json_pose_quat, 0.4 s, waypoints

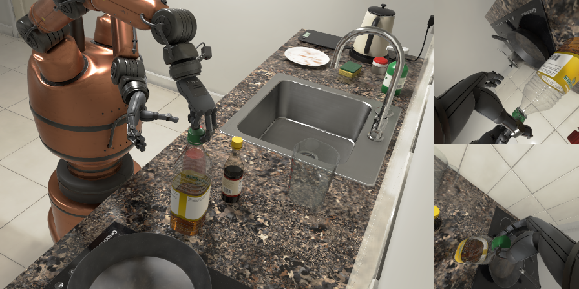R 665 -362 279, -8 -1 -100, 91 -40 -7, 26, tips 13 20 104, 20 56 105, 6 61 106, -9 37 47. L 565 -359 231, 98 -5 -17, 6 99 10, 81, tips 13 20 98, 18 -99 98, 3 -99 100, -11 -100 97. Camera 1020 -1023 780, -35 74 -58, 88 47 7
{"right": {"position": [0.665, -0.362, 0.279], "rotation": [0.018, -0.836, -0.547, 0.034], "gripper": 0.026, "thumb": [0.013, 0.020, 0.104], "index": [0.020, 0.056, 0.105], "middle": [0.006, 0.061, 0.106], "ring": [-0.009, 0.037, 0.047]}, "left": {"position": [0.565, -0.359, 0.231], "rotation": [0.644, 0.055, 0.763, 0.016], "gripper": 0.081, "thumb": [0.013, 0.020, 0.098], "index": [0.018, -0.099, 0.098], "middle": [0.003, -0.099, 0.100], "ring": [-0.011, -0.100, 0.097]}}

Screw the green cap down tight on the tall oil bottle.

{"right": {"position": [0.667, -0.361, 0.277], "rotation": [0.029, -0.835, -0.547, 0.046], "gripper": 0.011, "thumb": [0.014, 0.036, 0.100], "index": [0.019, 0.052, 0.104], "middle": [0.005, 0.050, 0.103], "ring": [-0.009, 0.037, 0.046]}, "left": {"position": [0.560, -0.358, 0.244], "rotation": [0.643, 0.055, 0.764, 0.017], "thumb": [0.012, 0.020, 0.098], "middle": [0.003, -0.100, 0.100]}}
